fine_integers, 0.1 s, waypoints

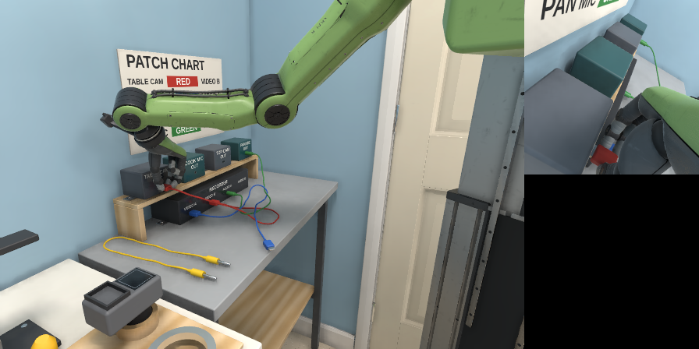R 416 -542 928, 8 -8 -99, -82 -57 -2, 15, tips 16 32 125, 24 62 125, 6 62 124, -10 43 56. Base. Camera 533 217 1174, -43 -85 -29, -89 45 -1
41626,-54159,92848,27455,-14433,1612,1504,1555,3178,12453,2351,6206,12486,592,6159,12360,-975,4308,5557,0,0,0

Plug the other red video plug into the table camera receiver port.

41891,-54519,93048,27469,-14416,1680,42,1855,4978,11853,2244,5380,12232,566,5456,12056,-973,4161,5617,-2,0,4
